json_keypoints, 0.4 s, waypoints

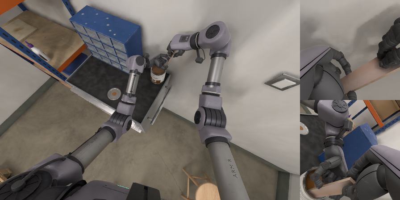R 667 -4 1222, 28 15 -95, 8 98 17, 1, tips 15 38 124, 21 54 125, 5 54 126, -11 48 121, -29 49 109. L 669 2 1137, -8 -95 -31, -99 3 16, 16, tips 15 -25 108, 23 -67 109, 5 -44 64, -12 -41 57, -27 -39 52. Base. Camera 214 13 1669, 35 9 -93, 24 -97 0
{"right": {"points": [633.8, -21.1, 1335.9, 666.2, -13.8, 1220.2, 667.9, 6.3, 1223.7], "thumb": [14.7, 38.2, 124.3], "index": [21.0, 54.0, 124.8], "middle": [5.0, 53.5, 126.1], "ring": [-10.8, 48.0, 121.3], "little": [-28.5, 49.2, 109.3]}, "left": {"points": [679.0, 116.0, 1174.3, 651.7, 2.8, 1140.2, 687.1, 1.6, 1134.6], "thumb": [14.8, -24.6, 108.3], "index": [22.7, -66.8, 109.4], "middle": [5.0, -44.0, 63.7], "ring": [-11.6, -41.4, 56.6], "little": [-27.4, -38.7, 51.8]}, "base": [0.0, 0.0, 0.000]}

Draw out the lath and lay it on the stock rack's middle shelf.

{"right": {"points": [632.4, -11.1, 1352.7, 664.5, -5.7, 1236.8, 666.8, 13.9, 1240.1], "thumb": [17.6, 60.7, 115.0], "index": [20.0, 43.4, 120.7], "middle": [5.0, 43.6, 121.1], "ring": [-11.1, 48.2, 121.2], "little": [-28.3, 49.2, 109.3]}, "left": {"points": [680.0, 123.0, 1188.7, 656.2, 9.9, 1154.6, 677.2, 8.5, 1151.3], "thumb": [17.2, -36.5, 104.7], "index": [21.7, -54.0, 103.8], "middle": [5.0, -45.1, 63.0], "ring": [-11.6, -42.4, 55.8], "little": [-27.4, -39.6, 50.9]}, "base": [0.0, 0.2, 0.000]}
